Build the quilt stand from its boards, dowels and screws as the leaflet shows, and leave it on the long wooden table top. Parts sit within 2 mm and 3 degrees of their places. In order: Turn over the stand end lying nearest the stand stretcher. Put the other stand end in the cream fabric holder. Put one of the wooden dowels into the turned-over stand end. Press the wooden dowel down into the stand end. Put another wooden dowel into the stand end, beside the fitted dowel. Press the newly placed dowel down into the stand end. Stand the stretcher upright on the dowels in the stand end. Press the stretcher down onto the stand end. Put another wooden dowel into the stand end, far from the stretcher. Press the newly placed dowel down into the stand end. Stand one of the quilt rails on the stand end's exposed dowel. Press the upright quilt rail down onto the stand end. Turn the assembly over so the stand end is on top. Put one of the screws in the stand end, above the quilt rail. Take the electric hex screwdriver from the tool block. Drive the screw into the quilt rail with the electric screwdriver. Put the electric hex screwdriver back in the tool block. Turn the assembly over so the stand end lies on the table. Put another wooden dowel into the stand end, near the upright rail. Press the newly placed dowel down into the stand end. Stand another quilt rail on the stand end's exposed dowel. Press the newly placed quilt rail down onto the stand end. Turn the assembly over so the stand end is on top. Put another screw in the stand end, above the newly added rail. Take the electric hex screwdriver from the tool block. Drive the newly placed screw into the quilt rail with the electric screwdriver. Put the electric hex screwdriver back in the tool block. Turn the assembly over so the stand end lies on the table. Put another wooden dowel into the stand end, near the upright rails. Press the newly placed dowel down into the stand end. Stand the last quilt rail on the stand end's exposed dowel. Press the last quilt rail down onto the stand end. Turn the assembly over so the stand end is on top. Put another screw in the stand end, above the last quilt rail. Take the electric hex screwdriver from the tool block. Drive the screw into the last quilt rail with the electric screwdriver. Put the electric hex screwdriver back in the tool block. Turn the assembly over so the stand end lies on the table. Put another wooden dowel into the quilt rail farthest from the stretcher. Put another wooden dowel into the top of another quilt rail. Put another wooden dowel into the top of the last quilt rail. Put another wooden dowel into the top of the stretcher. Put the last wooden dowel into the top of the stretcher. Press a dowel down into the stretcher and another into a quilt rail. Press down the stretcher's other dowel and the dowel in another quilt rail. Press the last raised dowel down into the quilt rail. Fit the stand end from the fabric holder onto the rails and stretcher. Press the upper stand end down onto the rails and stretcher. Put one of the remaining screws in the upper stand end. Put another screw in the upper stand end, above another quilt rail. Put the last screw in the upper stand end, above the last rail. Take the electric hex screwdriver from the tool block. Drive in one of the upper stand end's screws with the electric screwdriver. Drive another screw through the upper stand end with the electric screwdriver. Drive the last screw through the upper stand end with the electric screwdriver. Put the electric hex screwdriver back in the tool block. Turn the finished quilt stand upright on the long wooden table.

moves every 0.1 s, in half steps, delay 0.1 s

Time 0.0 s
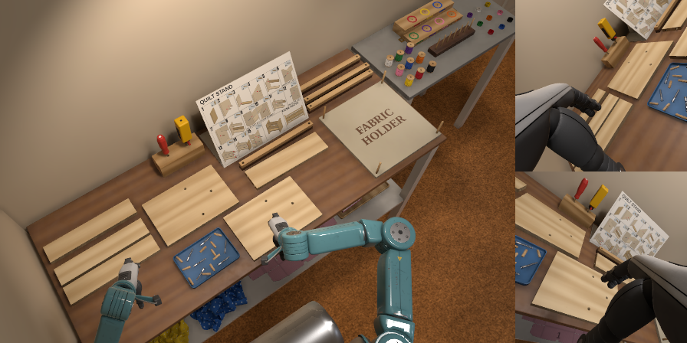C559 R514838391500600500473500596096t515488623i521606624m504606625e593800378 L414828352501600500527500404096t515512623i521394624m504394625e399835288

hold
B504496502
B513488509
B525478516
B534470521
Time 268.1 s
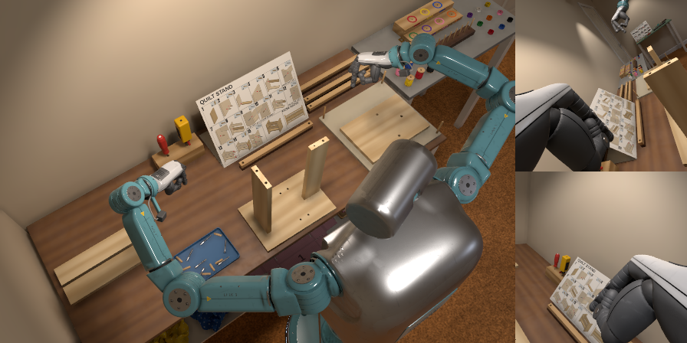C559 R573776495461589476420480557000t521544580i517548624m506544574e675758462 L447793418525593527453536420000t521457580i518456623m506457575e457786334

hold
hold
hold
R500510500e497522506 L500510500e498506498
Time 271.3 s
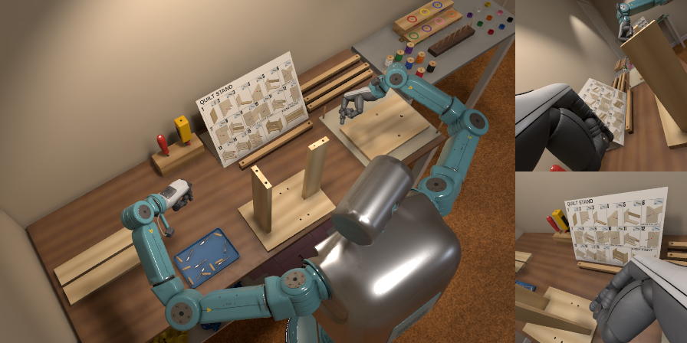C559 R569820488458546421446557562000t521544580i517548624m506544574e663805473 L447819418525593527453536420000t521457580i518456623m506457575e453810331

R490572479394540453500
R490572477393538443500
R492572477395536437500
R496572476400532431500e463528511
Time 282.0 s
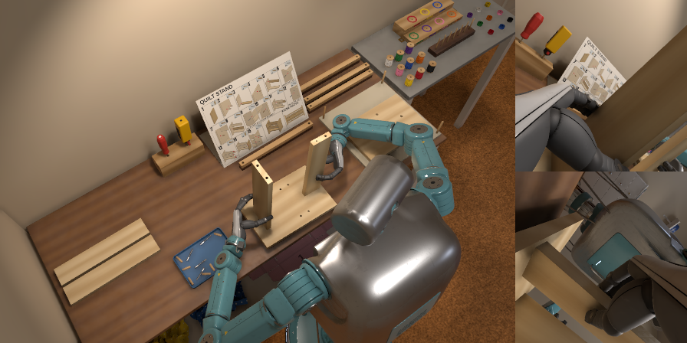C559 R550852460417500444556505417012t516533624i522560625m504560625e635825478 L501852428583500556556504417084t515501625i520402626m504402625e473841311

R502468502528500520500t502529487i498480491 L500466500530500521500e528534502
R500474502530500521500 L502474500532500521500
R500476500530500521500t502530486i498479491m501488494 L502478498532500521500
R500480500532500523500t502531485i499478490 L500480498534500523500
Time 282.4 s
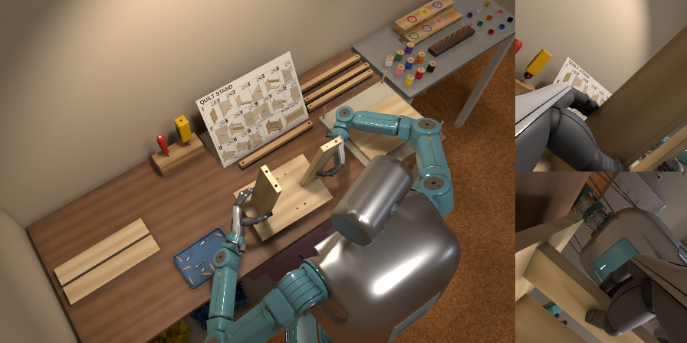C559 R550846461417500444554529421012t516534624i520560625m504560625e640821479 L501846428583501556554529421084t515501625i520403626m504402625e478848312

R500482500532500523500t503532485m501487494 L500482498534500523500
R500484502530500523500t503534483i504476489 L500484500532500521500
R500486500530500521500t503535483m501487494 L502484500532500521500t502452494
R500486500530500521500i504475489 L502484498534500523500
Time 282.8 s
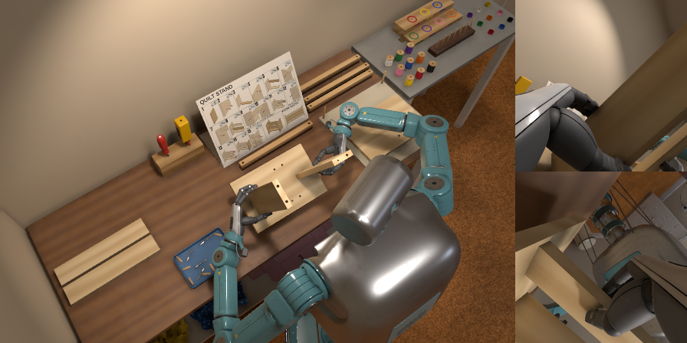C559 R549843461417500444547554430011t516534624i516560625m504560625e644818479 L501843428582501557548554430084t517501625i520403626m503403625e483854315

R500486500530500523500e522480500 L500486498534500523500
R500486500530500523500t501534483 L500486500534502523500t500452494
R500486500532500521500 L502486500532502523500
R500486502532500521500 L502486498532500521500
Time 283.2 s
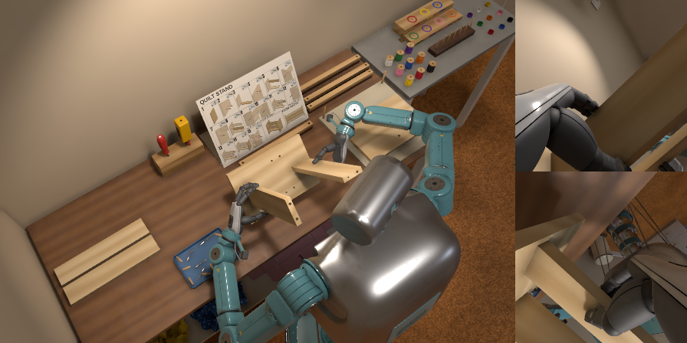C559 R549840461417500444535578448011t516534624i519560625m505560625e649815478 L501840428582501557535578448084t517502625i520403626m503403625e486859321

R500486500532500523500t500533484i501476489 L502486498534500521500
R500488500530500523500 L500486500534500523500
R500488500530500523500 L500486500534500525500t499452494
R500486500530500521500 L502486498532500523500
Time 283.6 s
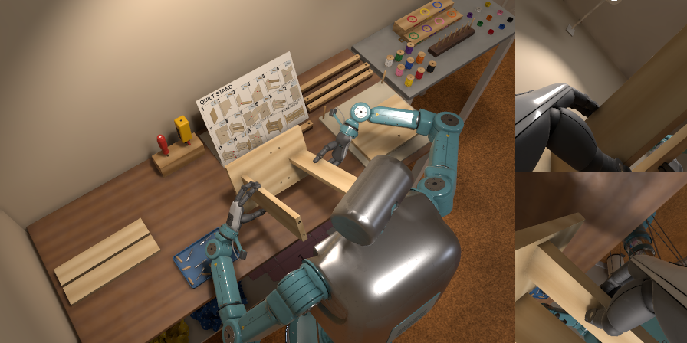C559 R549839461418499443523591465011t516534624i520560625m505560625e653813477 L501838428582500557524591465084t516502625i520403626m503403625e487861328

R502486500532500523500 L502486498532502523500e505506537
R500486500532500523500t499532484 L500486498534502523500
R500486500532500523500 L500486500534500523500
R500486500532500523500 L500488500532500523500
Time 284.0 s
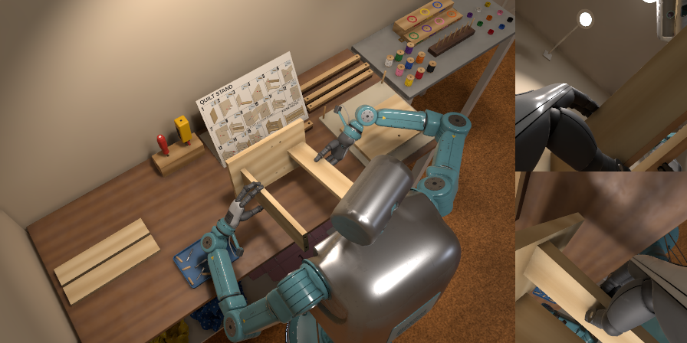C559 R549836461418499443508599487011t516534624i520560625m505561625e658811475 L501836427582500557509599487084t516502625i520403626m503403625e488862336

R500486500530500523500 L500486498532500523500
R500486500530500523500 L500486498534500523500t498451494
R500486500532500523500 L500486498534500525500
R500486500532500523500 L500486500532500525500
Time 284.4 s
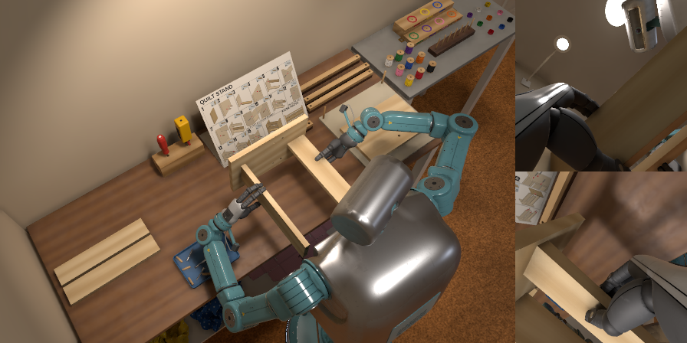C559 R549834462418499443492599510011t516534624i520560625m505561625e663810473 L501833427582500558493599510084t516502625i520404626m504403625e486861343

R500486500530500523500 L500486500532500523500
R502486500530500523500 L500488498534500523500
R502486500532500523500 L500486498534500523500
R500486500532500523500 L500486498532500525500
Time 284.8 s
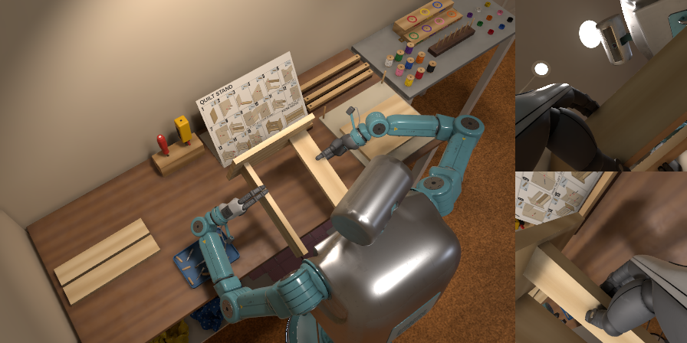C559 R549831462418500442477592532011t516534624i520560625m505561625e667810471 L501831427581500558477592533084t516502625i521404626m504403625e484859349

R500486500530500523500 L500486500532500525500
R500486500530500523500t498532485 L500486500532500523500
R500486500532500523500 L500486498532500523500t497451494i500530501m501515500
R500488500532500523500 L500488498532500523500
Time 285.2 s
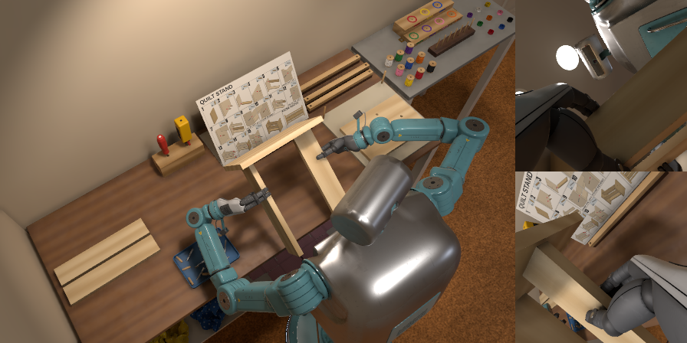C559 R549829462418500442463578551011t515534624i520560625m505561625e670810469 L501829428581500558463577552084t516502625i521404626m504403625e482856354

R500486500530500523500 L500488498532502523500e496488528
R502486500530500523500 L500486500532500523500
R502486500532500525500t499531485i500477490 L500486500532500523500
R500486500532500525500 L500486498532500523500e481478512
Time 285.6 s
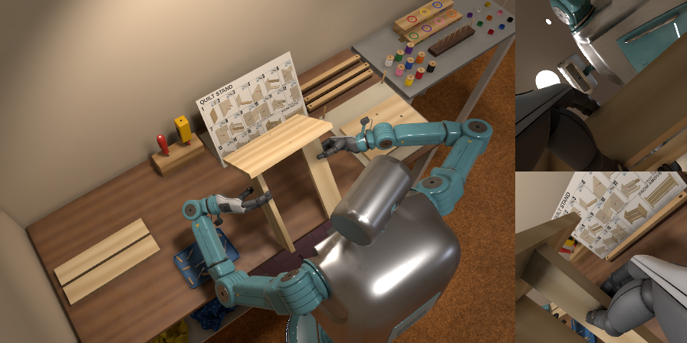C559 R548827462419500442453557567011t514534624i520560625m505561626e672810467 L501827428581500558452557567084t514502625i522403626m505403626e480853359

R500486500532500523500i499479491 L498486498532500523500e474474504
R500486500532500523500t500530486i496482492m500487494 L498488498532500523500e470472499
R500488500532498523500 L500490498530500523500t502452494m499516499e466468495
R500494500532498525500t501529487 L500494500530500523500e467468491
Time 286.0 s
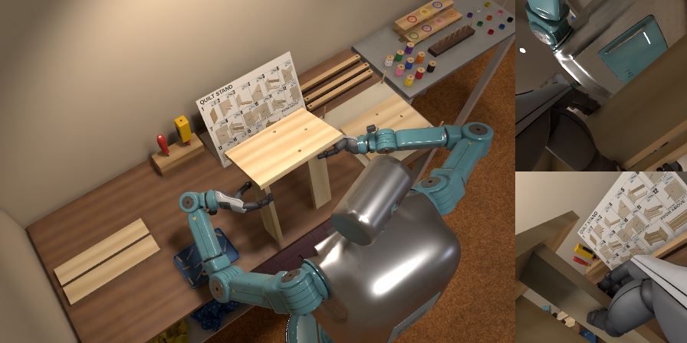C559 R548825462419500442445532577011t513534624i523560625m505561626e673814465 L501825428581499558445531577084t512501624i523403626m506402626e474848360

R500500500530500523500t502530487i497481492 L498500500530500523500t504452494e474472494
R500508500528500520500 L498508498528500520500e481478492
R500514500525500518500t504530486i499480491 L500516498525500516500e483482489
R502530498515500511500 L500530498515500509500e485490485
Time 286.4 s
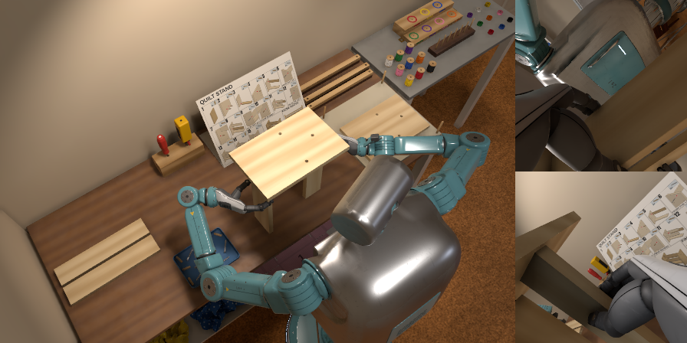C559 R548825462419500441441507581012t510533624i519560625m505561626e672824462 L501826428581500559442505581084t514501625i523403626m506402626e470843358

R502538498507500507500 L500536498506502504500t504453494e491496487
R500532500t506531486i495483493 L498532498e497500492
R500520500 L498520498
Rt507533485i495482492 L500508498498500500500
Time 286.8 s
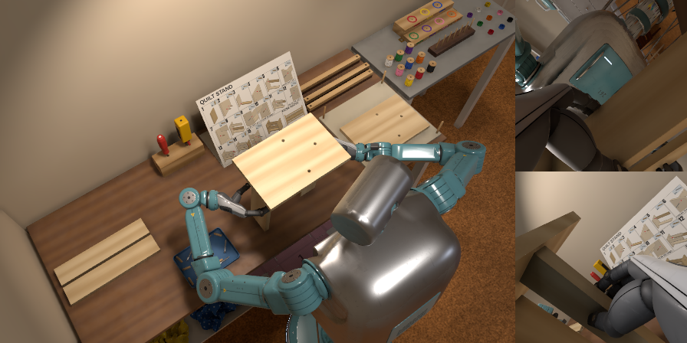C559 R548833462419500442442500581012t511533624i523559625m505560625e672829460 L501833428581500558442499581084t514501625i523403626m506402626e469843356

Ri499479491 Lt503453494i496532500
hold
Rt509533485
Rt508533485i492483493
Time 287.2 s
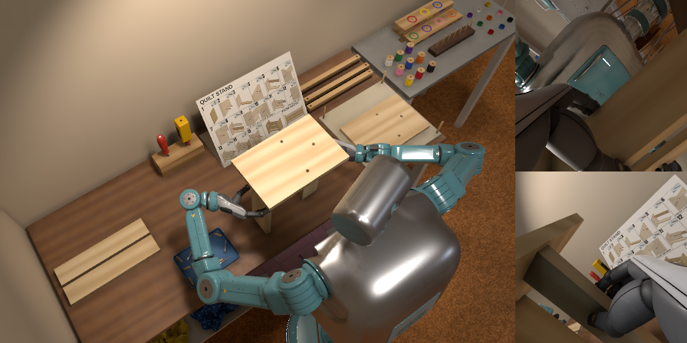C559 R548833462419500442442501581011t512532624i529558625m505559625e672829460 L501834428581500558442499581084t516501625i522403626m506402625e469843356

Rt507532486i490485493m499489495
R502498500t508530487m499490495 L500498498
R502502500500500500500i496482492 L500502498496500498500
R502504500498500498500t511530487i499481492 L500504498496500496500
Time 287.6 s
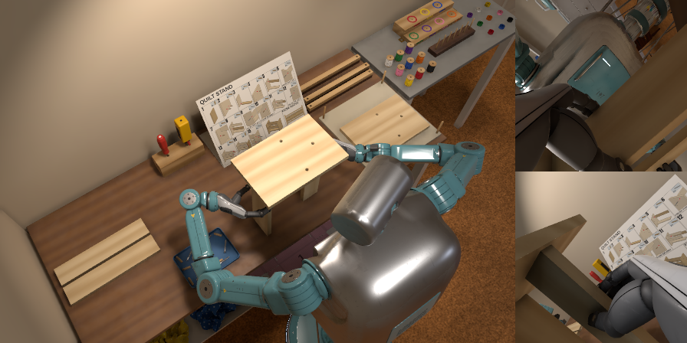C559 R548833462419500442442500581012t511533624i521560625m503560625e672829460 L501834428581500558442499581084t519501625i521403626m505403625e469843356

R502506500496500498500t511532486i499480491 L500506498t498452494
R502506500 L500506498498502498500
R502506500498500498500
Rt510533485i500480491 L498504500
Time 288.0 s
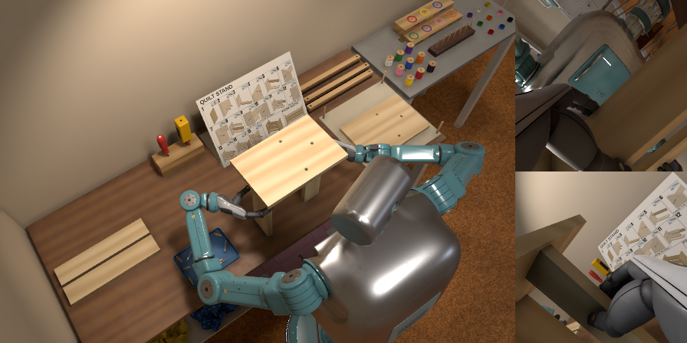C559 R548834462419499441441502581012t512532624i519559625m504560625e672829460 L501835428581499558442502581084t516501625i520403626m504403625e470844356

Rt510534483i501479490m501489495
Rt510535483
Rt510536482i502478490
Rt511537481i503477489m501488494
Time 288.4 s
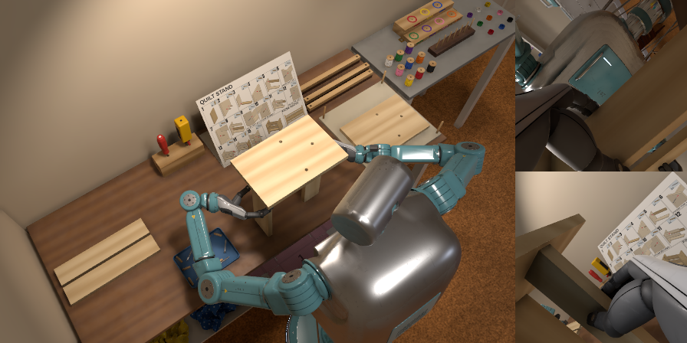C559 R548834462419499441441502581012t512533624i517559624m504560625e672829460 L501835428581499558442502581084t515501625i520403626m504403625e470844356

R500498500500500500500i500477489 L500498500
Rt507537481i497478490
hold
hold
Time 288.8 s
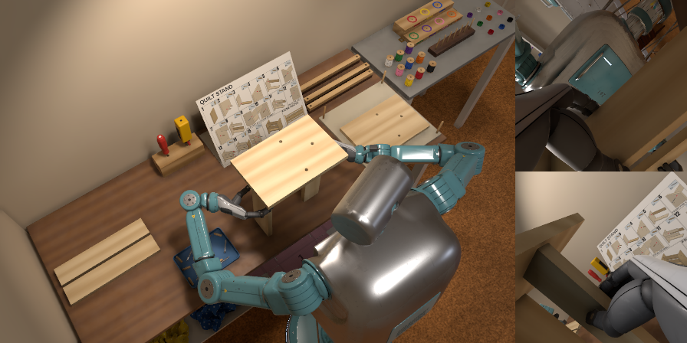C559 R548835462419500442442502581011t513533624i517559624m505560625e672829460 L501835428581499558442502581084t515501625i520403626m504403625e469844356

Rt510536482i504477489
R500498500
L500498500
hold
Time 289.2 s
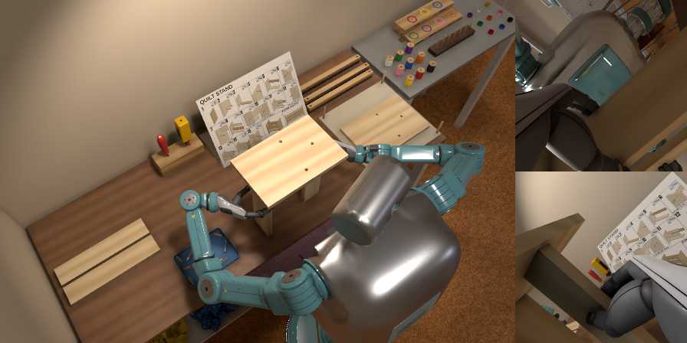C559 R548835462419500442442502581011t514533624i520559625m505559625e672829460 L501835428581499558442502581084t515501625i520403626m504403625e469844356

hold
Lt500453494i500532500
R500498498t505525490i500485494m500492497 L500500498500500500500t500468499i500521502m500510500
Rt501506498i500496499m500498499 Lt500493501i500505501m500502500
Rt500499500i500501500m500501500 Lt500501500i499499500m500499500
Rt500499500i500501500m500501500 L500500500t500501500i499499500m500499500
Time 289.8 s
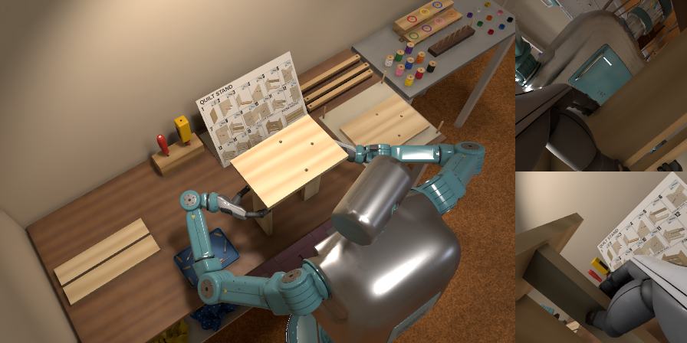C559 R548834462419500442442502581013t514531624i520559625m505560625e672829460 L501835428581499558442502581086t515503624i521402626m505402625e469844356

Rt501499500i500502500m500502500 Lt500501500i499499500m500498500
R500502500t501499500i500502500m500503500 Lt500501500i499499500m500498500
Rt501494500i500507500m500507500 Lt500507499i500496499m500493500
Rt501488500i500512500m500511500 Lt500507499i500496499
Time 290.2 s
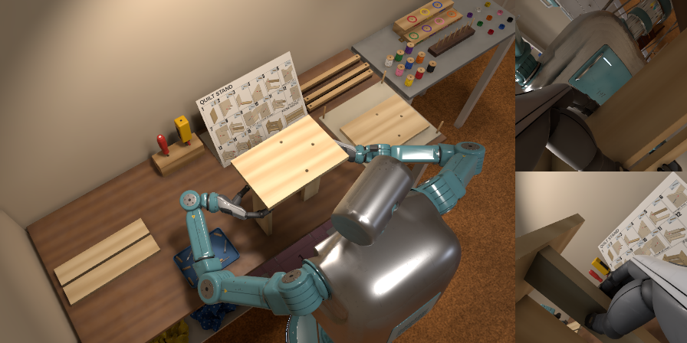C559 R548834462419499441441502581019t514529624i520562625m505563625e672829460 L501835428581499558442502581092t515505624i520398625m505399625e469844356

Rt501490500i501509500 Li501496499
Rt501495500i501506500m499505500
Rt501500500
Rt500501500
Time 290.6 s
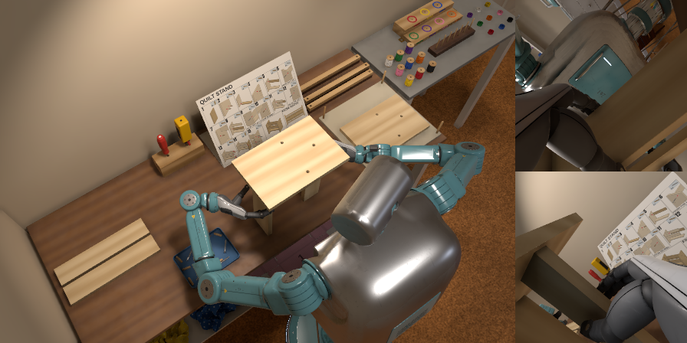C559 R548834462419499441441502581038t515520624i521573625m504573625e672829460 L501835428581499558442502581096t515512623i521394624m505393625e469844356

Rt500501500
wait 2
R509500509 L489500491
R521500518500500498500 L475500482
R534500527 L466500475e484484479
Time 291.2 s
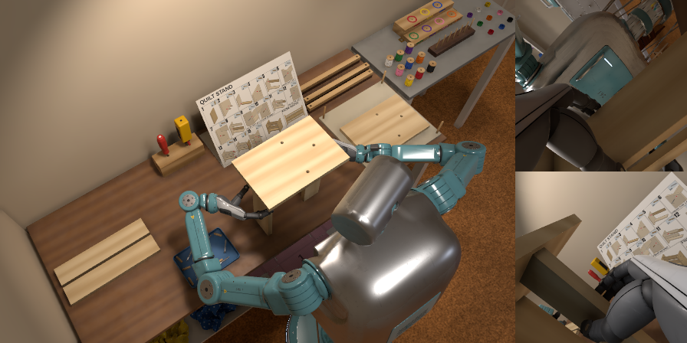C559 R550834464419500441442503581038t515520624i521573625m504573625e673826460 L498835426581499558442502581096t515512623i521394624m505393625e469843355

R543500532 L462500473498500500500e478478476
R543500532 L468500477e482482480
R538500527 L479500486
R528500520 L491498493
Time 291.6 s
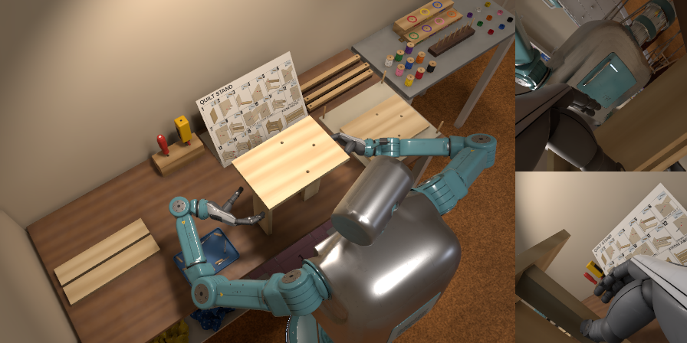C559 R559835470419500442442503581038t515520624i521573625m504573625e678816460 L492835421581500558442503581096t515512623i521394624m505393625e465840351

R519500512
R510500505 L500500500
hold
hold
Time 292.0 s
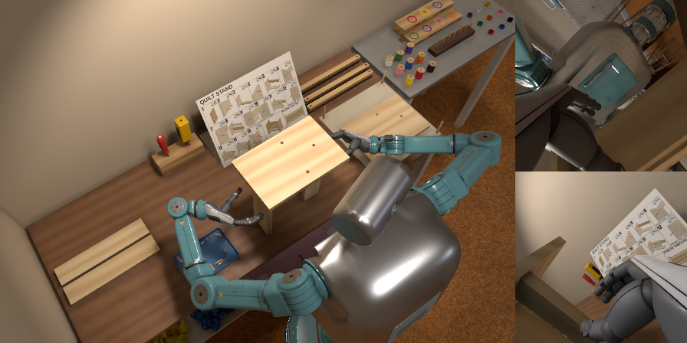C559 R561835472419500442442503581038t515520624i521573625m504573625e679814460 L492835421581500558442503581096t515512623i521394624m505393625e465840351

L500500500
hold
Li499500500m499501500
Li498500500m499515500
Li496500500m500547485
Li495500500m501555465
Lm502542453
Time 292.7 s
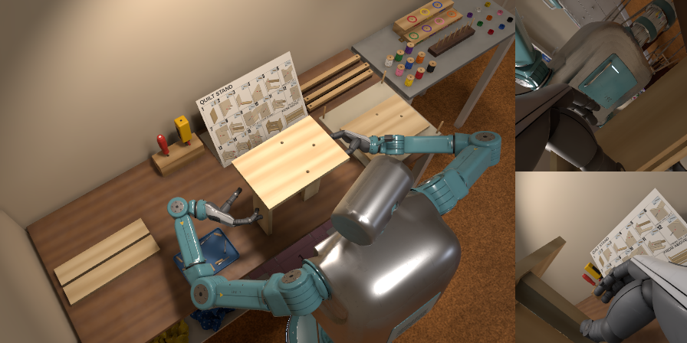C559 R561835472419500442442503581038t515520624i521573625m504573625e679814460 L492835421581500558442503581081t515512623i517394624m505439610e465840351

Lm502518464
Lm501505482
hold
hold
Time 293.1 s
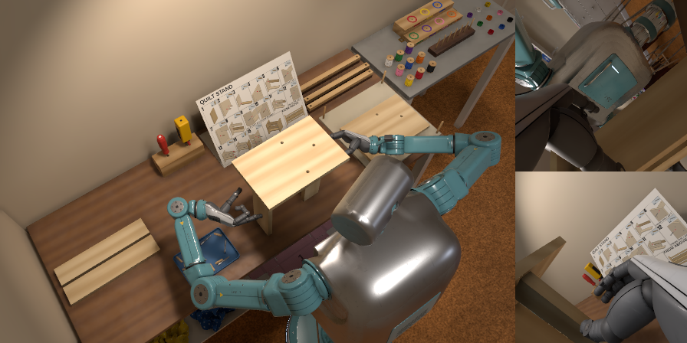C559 R561835472419500441442503581038t515520624i521573625m504573625e679814460 L492835421581500558442503581071t515512623i516396624m506456575e465840351

L494508496494496505500t500495501i500507501
L489516491485490511500t500490501i500512501
L481524486477484516500t500487501i500512500
L477530484468480521500t500494501i500501500
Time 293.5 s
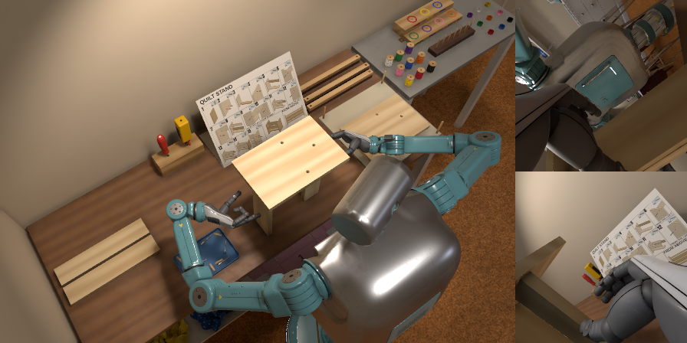C559 R561835472419500441442503581038t515520624i521573625m504573625e679814460 L489839419576514564435507575053t515500625i516409626m506456574e464838346

L473536482464476525500t500479501i500515501m500500497
L471540481462474527500t500497500i500502500m500501500
L469540481459474529500t500489500i500512500m500500499
L471540481459474529500t502475496i502525496m500500497
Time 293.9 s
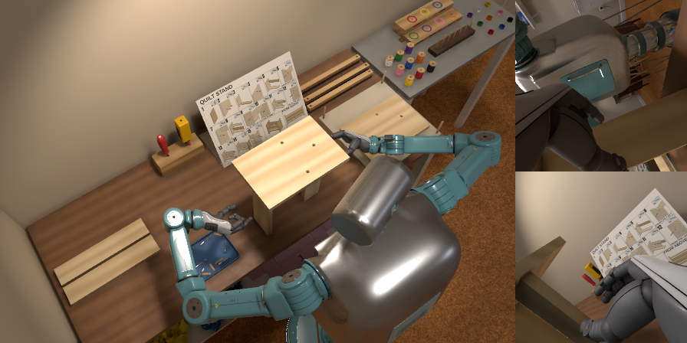C559 R561834472419500441442503581038t515520624i521573625m504573625e679814460 L483848416560543568422512561041t515492625i516415627m506457573e460833336

L471540481460474527500t500502499i500496499m500500501
L471540481460474527500t499513499i499486499m500500502
L471540483459474529500t499519500
L473542486459474529500
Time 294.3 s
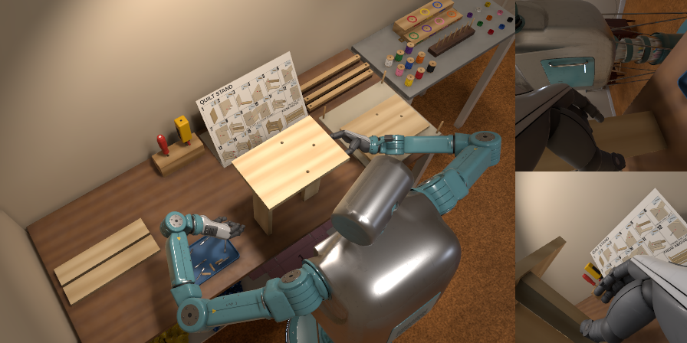C559 R561834472419500441442503581038t515520624i521573625m504573625e679814460 L476857412536572560410511542044t515494624i515412626m506457574e458827330

L473542486460474527500
L473542486460474527500
L473544486459474529500
L473544488459474529500
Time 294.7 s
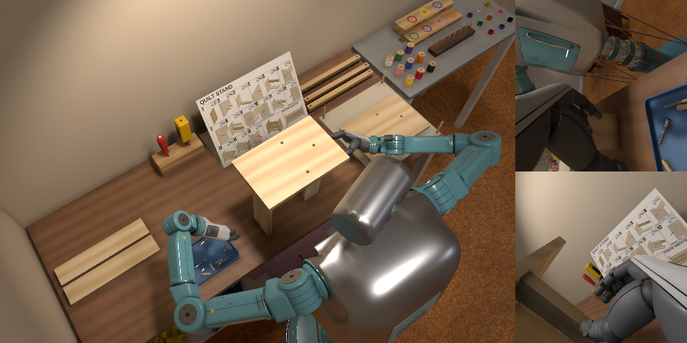C559 R561834472419500442442503581038t515520624i521573625m504573625e679814460 L469867408510591540402501522048t515497624i515410626m506456574e457825330

L473544488459474529500
L473544490460476527500
L477538490466478523500
L481532492472482520500
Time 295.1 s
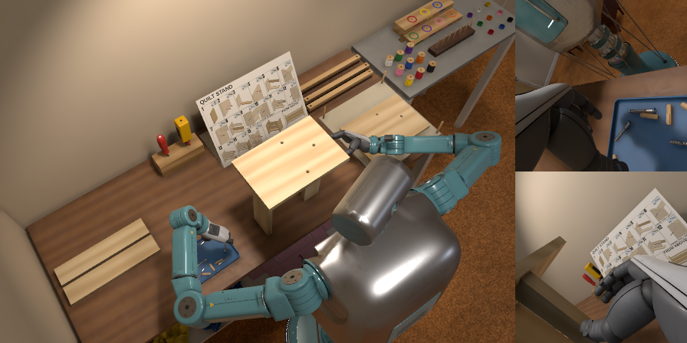C559 R561835472419500442442503581038t515520624i521573625m504573625e679814460 L463877405485598510401485505048t515497624i515410626m506456574e457825336

L487524493479486514500
L492516497487492509500
L496506500494496505500
L498502500
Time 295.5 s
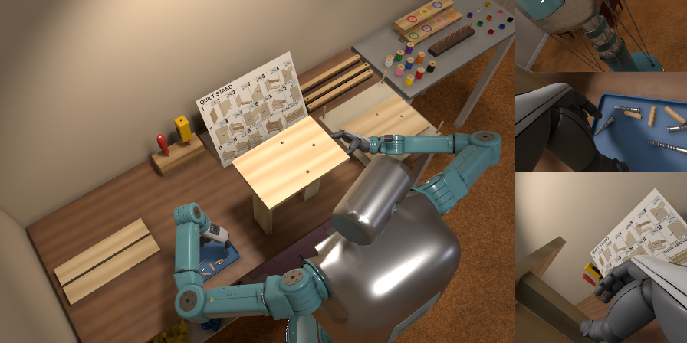C559 R561835472419500442442503581038t515520624i521573625m504573625e679814460 L461880404479598501402479501048t515497624i515410626m506456574e457826339

hold
hold
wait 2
L500508500500502500500
L500516500
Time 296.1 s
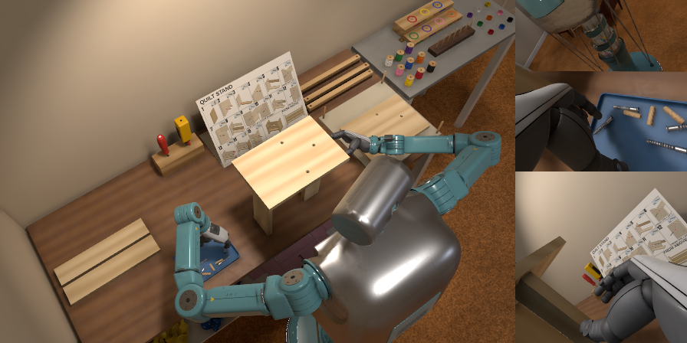C559 R561834472419500442442503581038t515520624i521573625m504573625e679814460 L461881404479598501402479502048t515497624i515410626m506456574e457826339

L500518500500502500500
L498514500
L498512500
L500510500
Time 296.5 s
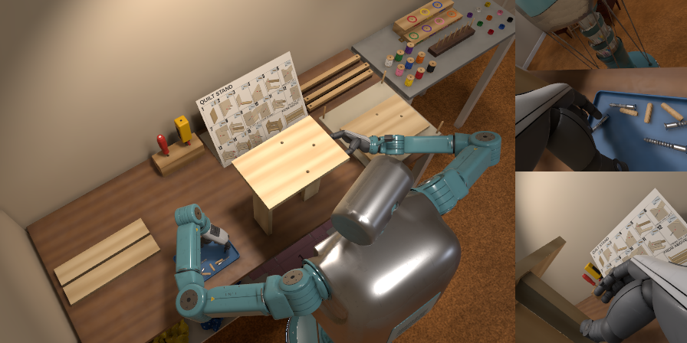C559 R561834472419500442442503581038t515520624i521573625m504573625e679814460 L460884404479598501402479502048t515497624i515410626m506456574e457827339

L500506500
L496502500
L488502499
L482500500
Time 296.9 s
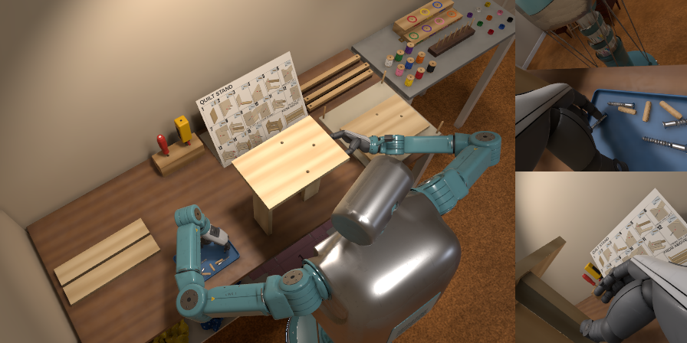C559 R561834472419500442442503581038t515520624i521573625m504573625e679814460 L459885404479598501402479502048t515497624i515410626m506456574e458827339

L478500500
L478500500
L486498501
L494492501
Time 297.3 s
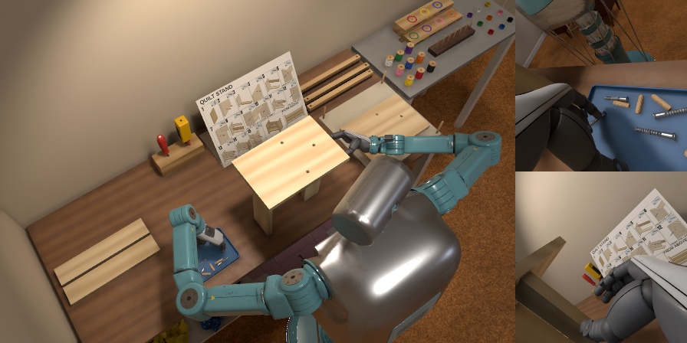C559 R561835472419500442442503581038t515520624i521573625m504573625e679814460 L456885404479598501402479502049t515497624i515409625m506456574e457827340

L500482500
L504472498
L504464498
L504464500
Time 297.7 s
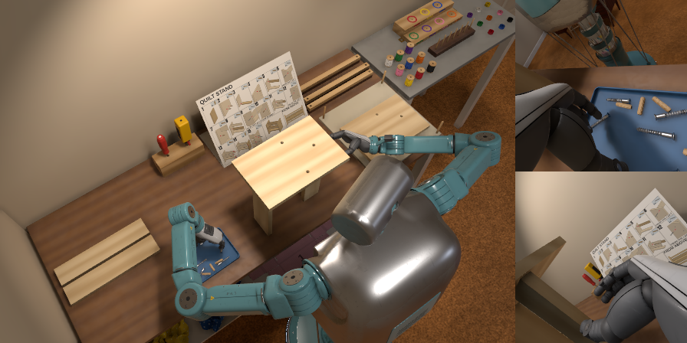C559 R561834472419500441442503581038t515520624i521573625m504573625e679814460 L456879404479598501402479502049t515497624i515410625m506456574e457825339

L502476502
hold
hold
L500500500
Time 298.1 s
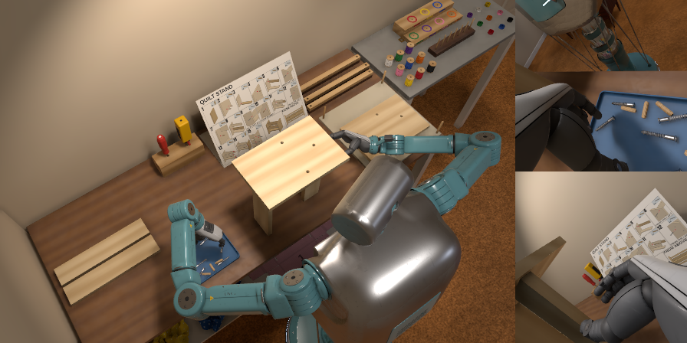C559 R561835472419500441442503581038t515520624i521573625m504573625e679814460 L456876404479598501402479502049t515497624i515410625m506456574e456824340

hold
hold
hold
hold
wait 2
